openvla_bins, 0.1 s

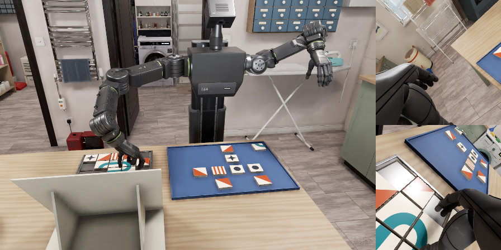R -221 155 989, -14 90 42, 98 7 18, 58, tips 12 4 104, 20 75 105, 5 75 105, -8 35 48, -18 34 44. L 503 -178 1030, 0 90 44, -13 -43 89, 81, tips 13 10 103, 18 -89 104, 3 -90 105, -11 -90 102, -24 -88 86. Base. Camera 1475, 0 -90 -44

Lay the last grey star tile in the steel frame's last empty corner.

144 123 130 128 130 126 212 128 128 128 128 128 128 128 128 128 128 128 129 128 128 129 128 128 128 128 128 128 255 128 128 128 128 128 128 128 128 128 128 128 128 128 128 128 128 128 128
